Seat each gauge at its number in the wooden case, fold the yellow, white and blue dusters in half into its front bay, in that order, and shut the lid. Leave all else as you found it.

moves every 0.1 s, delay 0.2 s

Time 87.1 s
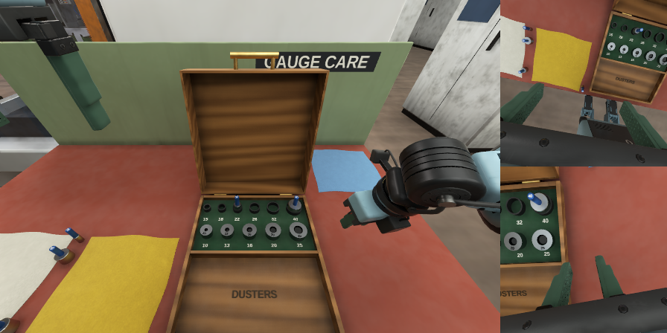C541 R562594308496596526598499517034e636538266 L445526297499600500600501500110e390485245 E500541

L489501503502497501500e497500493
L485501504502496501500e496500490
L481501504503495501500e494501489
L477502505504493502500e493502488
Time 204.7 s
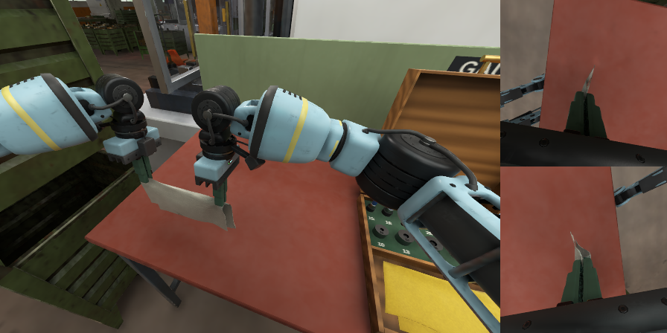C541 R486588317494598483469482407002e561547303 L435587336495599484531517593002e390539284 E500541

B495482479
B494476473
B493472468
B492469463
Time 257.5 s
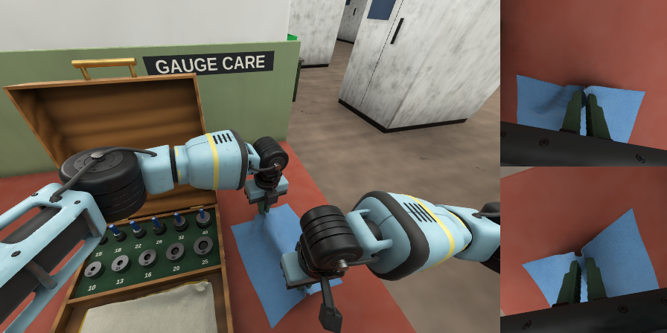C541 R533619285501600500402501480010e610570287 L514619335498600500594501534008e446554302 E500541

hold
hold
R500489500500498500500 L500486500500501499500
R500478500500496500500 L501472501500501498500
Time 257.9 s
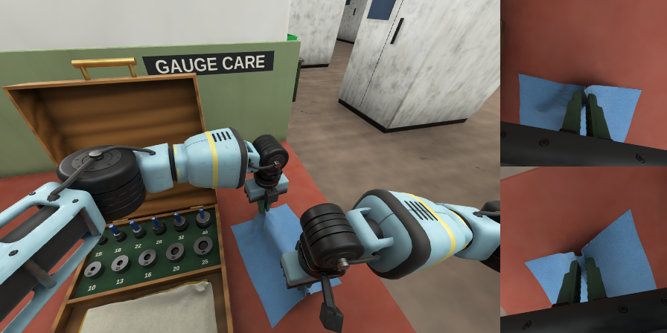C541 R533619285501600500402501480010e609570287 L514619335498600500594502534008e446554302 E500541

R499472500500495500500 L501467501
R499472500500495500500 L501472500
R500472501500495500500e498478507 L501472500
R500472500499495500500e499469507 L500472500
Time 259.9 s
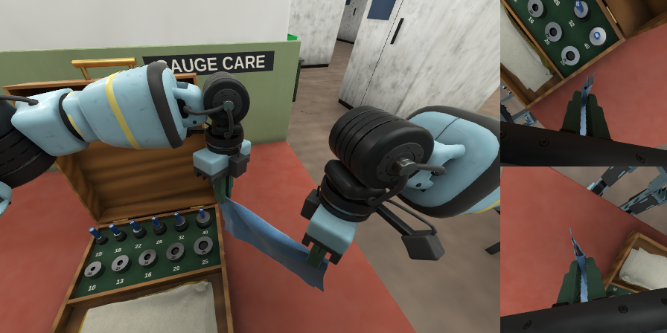C541 R531582283491598485445483418010e609552291 L486581313490598485555518582008e418533298 E500541

R499500498496486502500e499495501 L487500475496485502500
R499500499496486502500e499491501 L489500474495485502500
R499500499496486502500 L490500474495486502500
R499500499496485501500 L491500474496486501500
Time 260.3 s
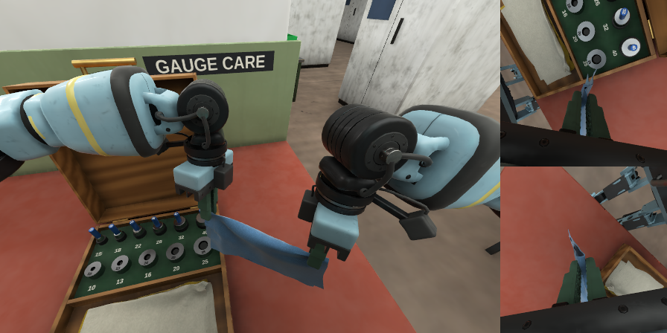C541 R531582283492597477465476410009e609551291 L481581302492597477535524591008e410532295 E500541

R499501499496485501500e495496503 L492500473496485501500
R498500499496486501500e496489503 L493500473495486501500
R499499499497487500500 L495499474495487500500
R499500499497488500500e493494504 L497500476496488500500
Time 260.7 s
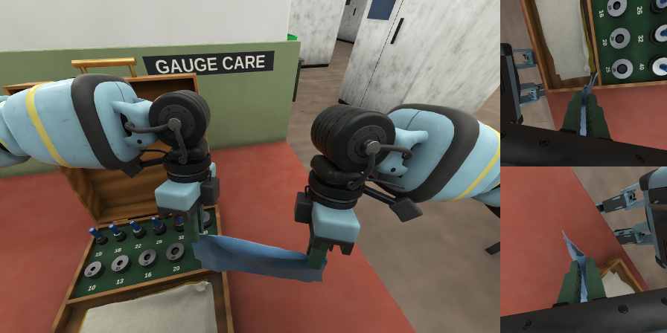C541 R530582282497595469486469406009e607549293 L477581290496595470514530594008e403532292 E500541

R499500499497491500500e497491502 L498500482497491501500
R500500500498494500500 L498500489498494500500
Re500496500 L499500494499497500500
L500500498499499500500
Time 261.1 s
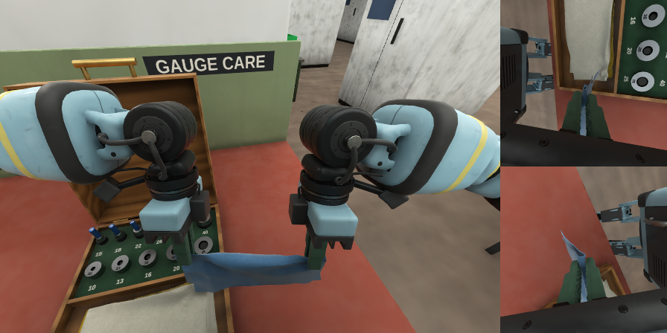C541 R530582282501594465500465406009e605546294 L476581282500594466500534594008e399532290 E500541

R500500500
hold
hold
hold
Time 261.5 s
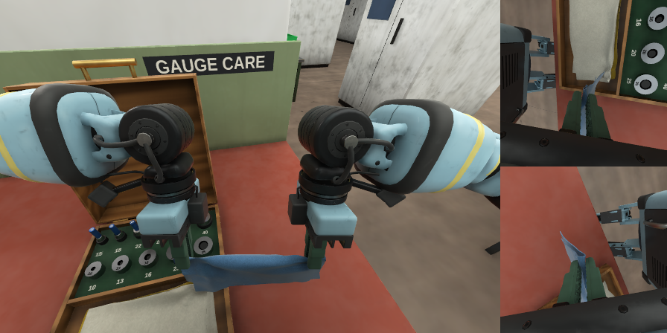C541 R530582282501594465500465406009e605546294 L476582282500594465499535594008e399533290 E500541

hold
hold
hold
hold
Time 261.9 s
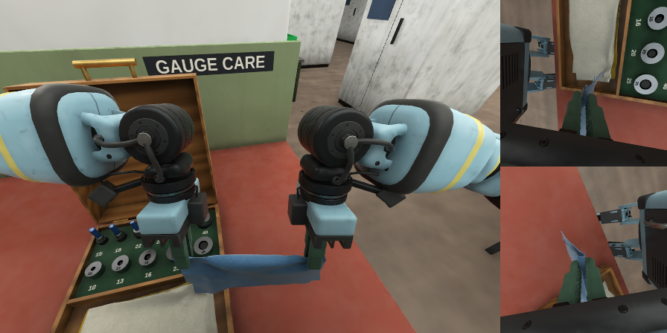C541 R530582282501594465500465406009e605546294 L476582282500594465500535594008e399533290 E500541

hold
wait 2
B498502501
B494507505
B488513511
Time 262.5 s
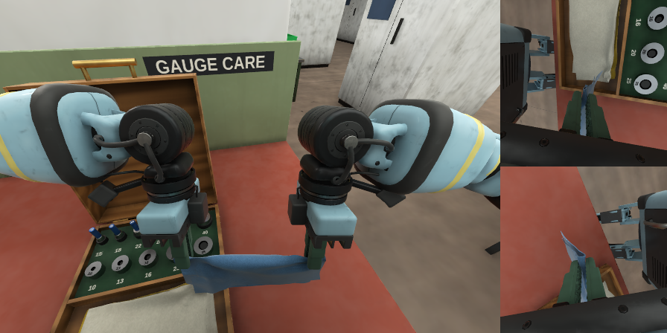C541 R530582282501594465500465406009e604546294 L476582282500594465500535594008e399533289 E500541

B482519516
B476524519
B472528522
B469531525
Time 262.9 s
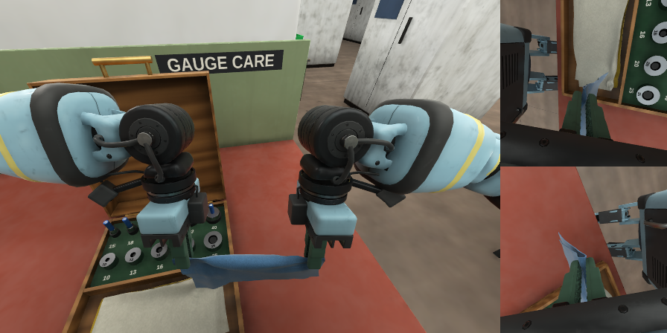C541 R530582282501594465500465406009e602546293 L476582282500594465500535594008e397533287 E500541

B468533527
B467534527
B467534527
B469532526
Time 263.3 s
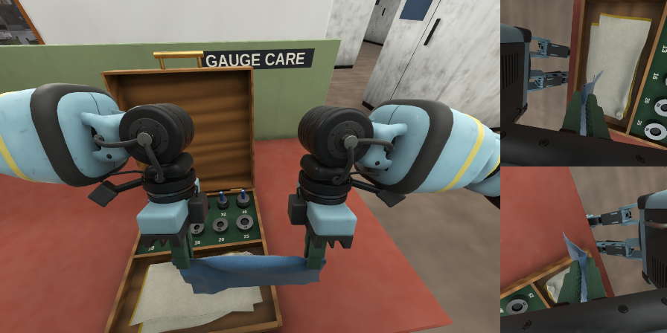C541 R530582282501594465500465406009e602546293 L476582282500594465500535594008e396533287 E500541

B472529524
B476525520
R501500501500500501500 B480520517
B485515512
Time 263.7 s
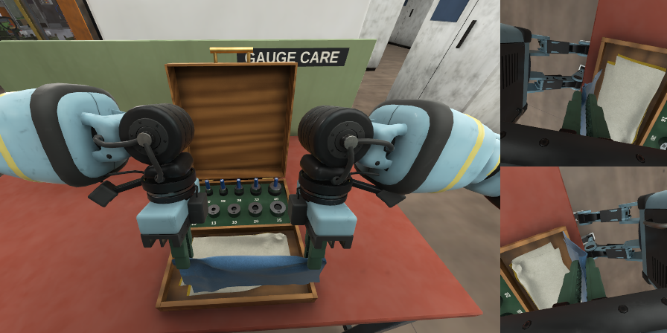C541 R530582282502594465500465406008e605546294 L476582282501594465500535594008e399533290 E500541

B491509507
hold
R502501502
hold
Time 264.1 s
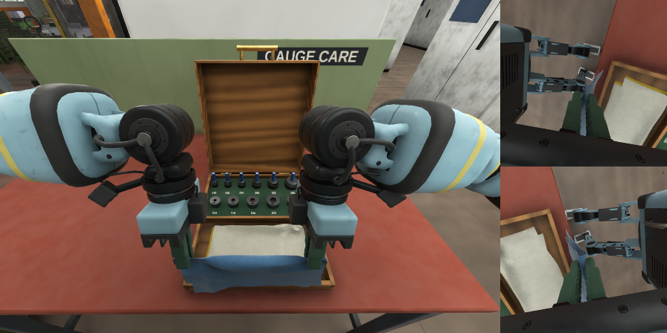C541 R530582282501594466500466406008e605546294 L476582282501594466500534594008e399533290 E500541

hold
hold
hold
hold
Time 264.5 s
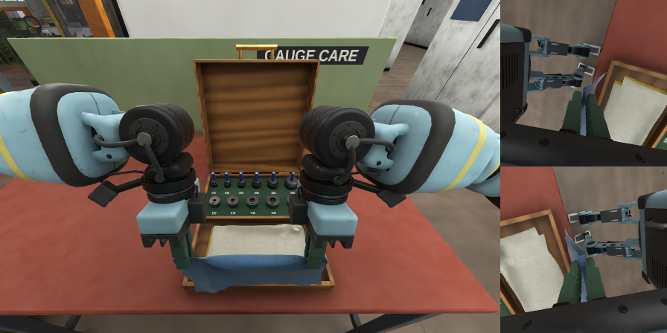C541 R530582282501594465500465406008e605546294 L476582282500594465500535594008e399533290 E500541

hold
hold
hold
hold
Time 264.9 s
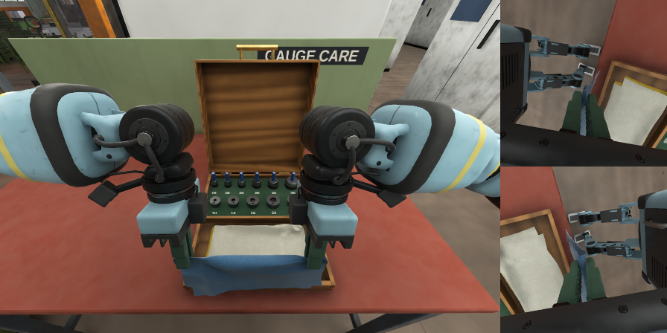C541 R530582282501594465500465406008e605546294 L476582282500594465500535594008e399533290 E500541

hold
hold
hold
hold
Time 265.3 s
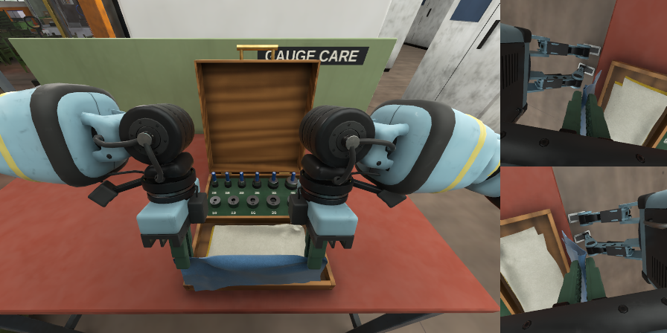C541 R530582282501594465500465406008e605546294 L476582282500594465500535594008e399533290 E500541

hold
hold
hold
hold
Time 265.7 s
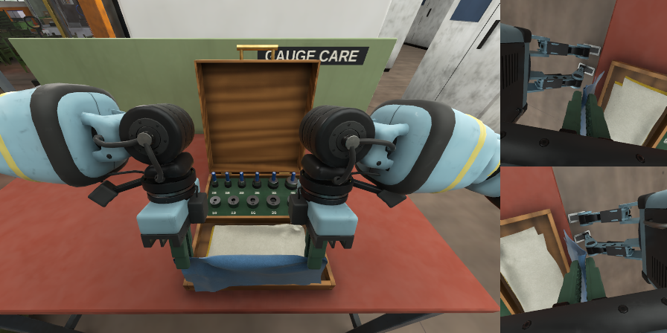C541 R530582282501594465500465406008e605546294 L476582282500594465500535594008e399533290 E500541

hold
hold
hold
hold
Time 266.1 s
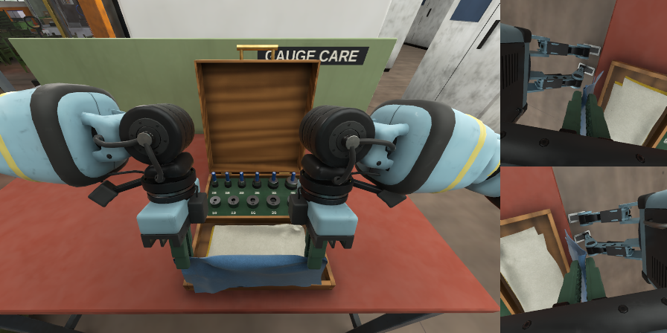C541 R530582282501594465500465406008e605546294 L476582282500594465500535594008e399533290 E500541

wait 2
R502502498 L502502498
R504504496 L504505496
R506506494 L507507494
R508508493 L508508492
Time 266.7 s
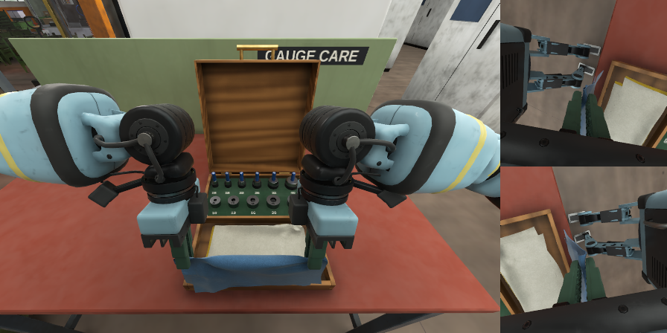C541 R530583282501594465500465406008e606546293 L476582281500594465499535594008e400533290 E500541

R508509492500499501500 L509510491500499500500
R508509492 L508511492
R506511494 L507512494
R505513496 L505514496
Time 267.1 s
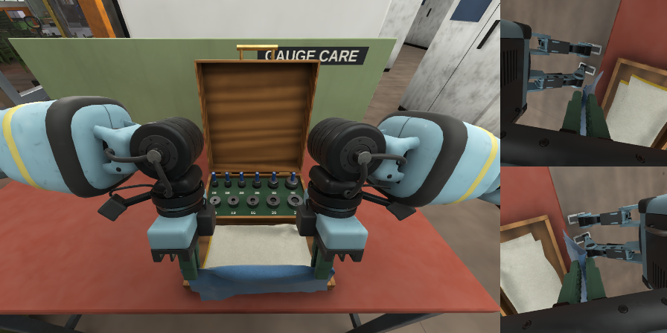C541 R534586278500594465501465406008e610549291 L480586278501594465499535594008e402535292 E500541

R503515499 L502515499
R501515503 L500515502
R500514506 L500514506501500500500
R500512509 L500512509
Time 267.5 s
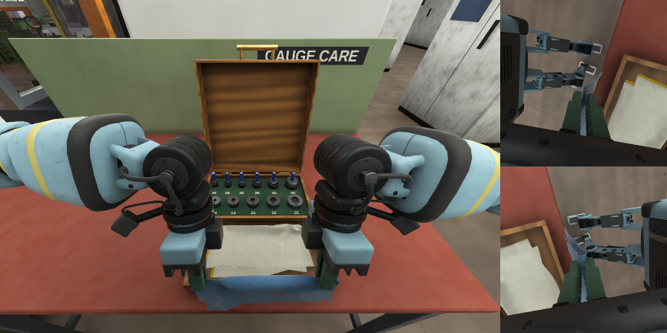C541 R535592277500594465501465406008e611553290 L481592277501594465499535594008e404539293 E500541

R500511511 L500511511
R500510512 L500510513
R500509513 L499509513
R500509513501500500500 L499509513
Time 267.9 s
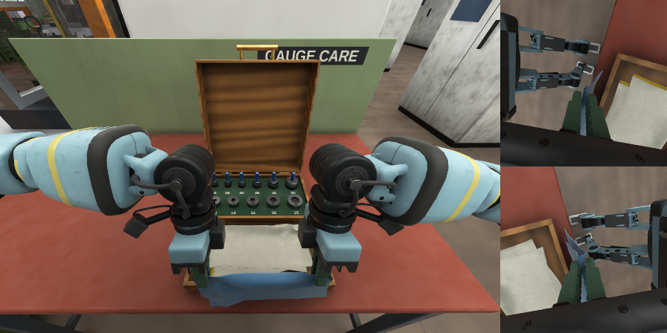C541 R535598281500594465501465406008e611555290 L482598281501594466499534594008e404542294 E500541

R500510512 L500510512
R500510512 L500511512e503502501
R500511511 L500512511
R500512510 L500512510
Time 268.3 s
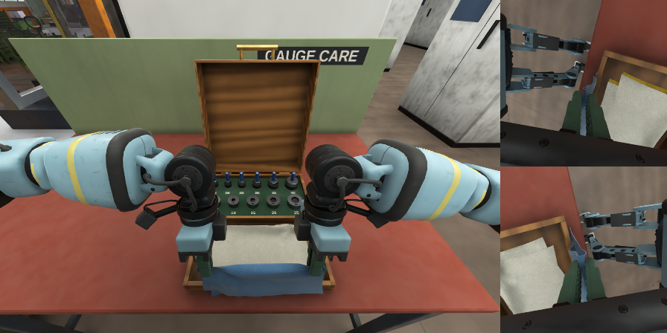C541 R535602287500594466501466406008e610557290 L481602286501594466499534594008e405544294 E500541

R500513510 L499513510
R500512510 L499512510
R500512510 L500512510
R500512510 L500512510
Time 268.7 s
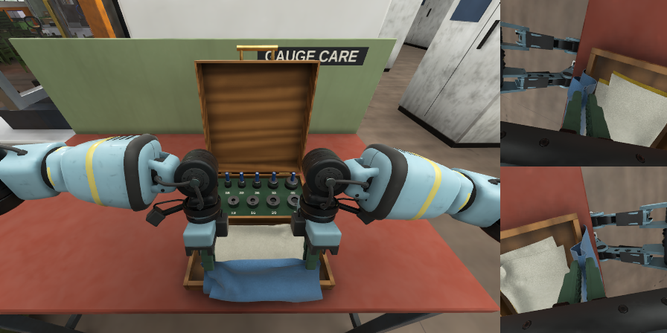C541 R535607292500594466501466406008e609560290 L481607291501594466499534594008e406547294 E500541

R500512510 L500512510
R500512510 L500512510
R500511511 L500511511
R500510512 L500510512
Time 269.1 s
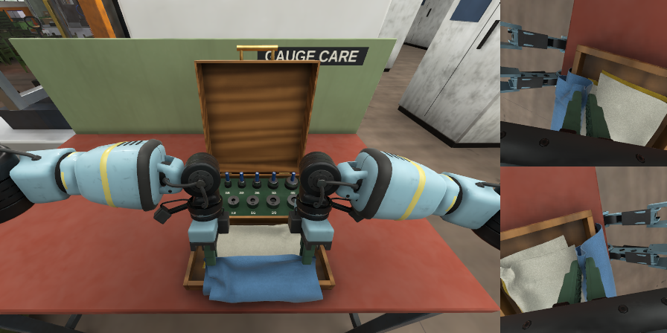C541 R535613296500594466501466406008e608562290 L481613295501594466499534594008e407550295 E500541

R500510513 L499510513
R500509513 L499510513
R500508513 L500508513501500500500
R500507514501500499500 L500506514
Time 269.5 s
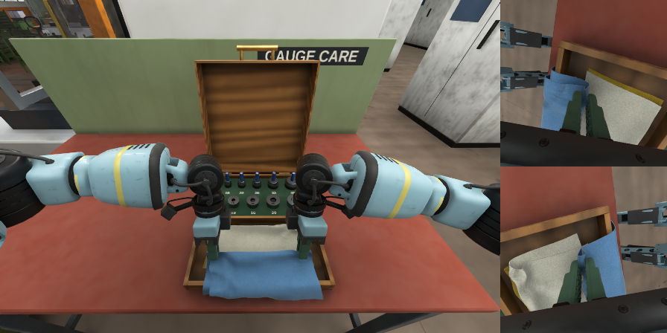C541 R535617302500594466501466406008e606564291 L481617301501594466499534594008e409552296 E500541

R500505515502500499500 L500505515501500500500
R500503516502500500500 L500504516502500500500
R500502516502500500500 L499502516
R500501516502500500500 L499501516502500500500
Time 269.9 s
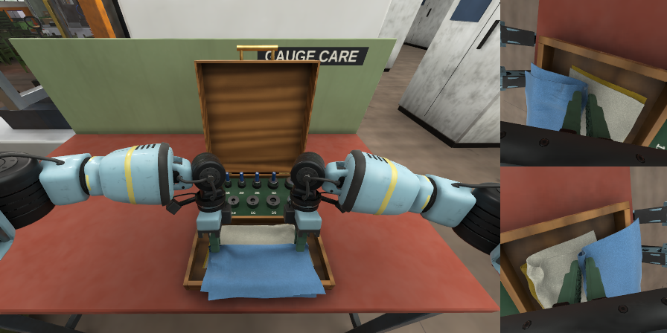C541 R535620308501594467501467406008e604565292 L481620307501594467499533594008e411553296 E500541

R500501516504500500500 L500501517504500501500
R500501517505500500500e497495504 L500501517505500501500
R500501516505500500500e497494503 L500501516505500500500e503495502
R500501515505500500500 L499501515505500500500
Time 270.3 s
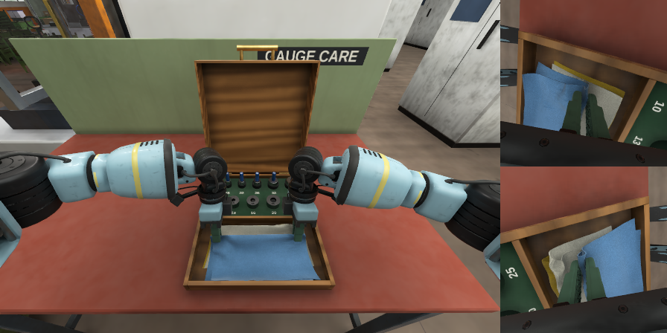C541 R535620315500596471501471404008e602563293 L481620314500596471498529596008e413553297 E500541

R499500511504500500500 L500500511504500500500
R500502506502500500500 L500502506502500500500
R500500503
L500499501
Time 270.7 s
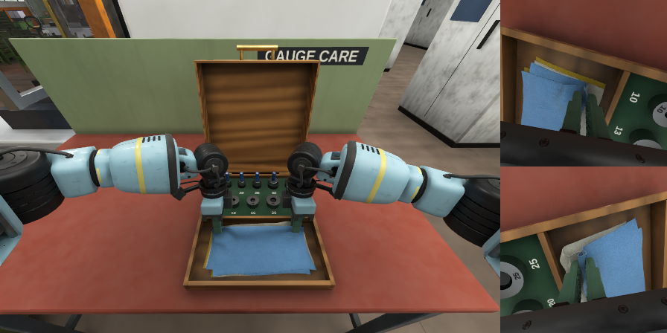C541 R535621320501597477501477403008e601562294 L481621320500597477498523597008e414552298 E500541

R500500501
L500500500
hold
hold
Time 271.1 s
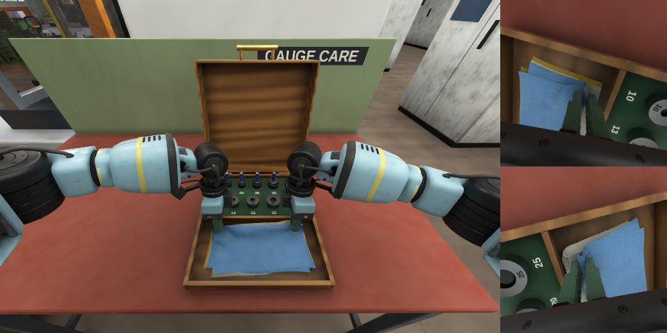C541 R535621321500597478501478403008e601562294 L481621320500597477498523597008e414551298 E500541

R500500499500500500511 L500500500500500500512
hold
hold
hold
hold
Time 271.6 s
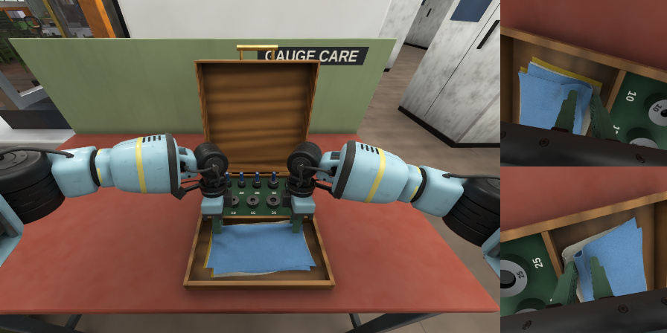C541 R535621321500597478502478403019e601562294 L481621320500597477498523597020e414551297 E500541

hold
R500490502 L500490502
R500479505500500500503 L499480504500500500503
R500468508503500500500 L495471504501500500500
R499462510506500500500 L489468502502500500500
R498456513510500500500 L482467500504500500500
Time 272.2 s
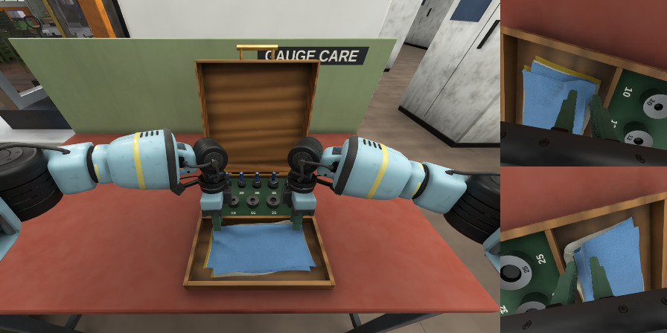C541 R535615322500598478501478402022e601558295 L480615321500597478498522597023e412548297 E500541

R496456515514500500500 L477471497505500500500
R495457517516500500500 L475476495505500500500
R494459519516500500500 L475482493504500500503
R492460521516500500500 L477488492
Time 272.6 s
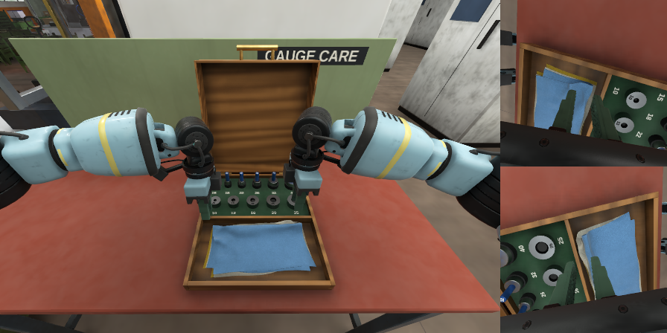C541 R533596328500600496502496400022e602548295 L472601321500599484498516599023e402540293 E500541

R490461522516500500503 L480492492501500500500
R489461523516500500500 L480493492501500500500e481494487
R489461524517500500500 L479494491501500500500e481494486
R489461524517500500500 L479495490501500500500
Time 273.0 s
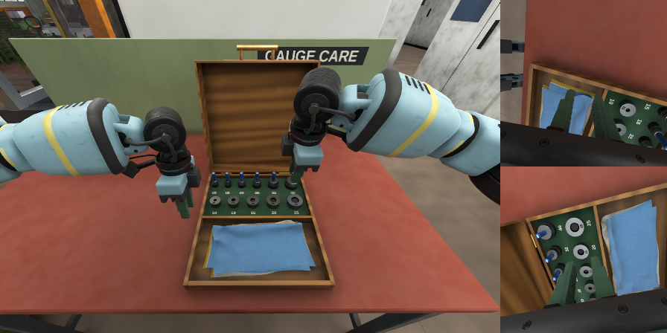C541 R530578337500598520501520402022e599539296 L462596317500599488498512599026e393538287 E500541

R489461524516500500500 L479495489501500501503
R489461523516500500500 L478495490
R489461523517500500500 L478496490501500500500
R489461524517500500500 L479496490
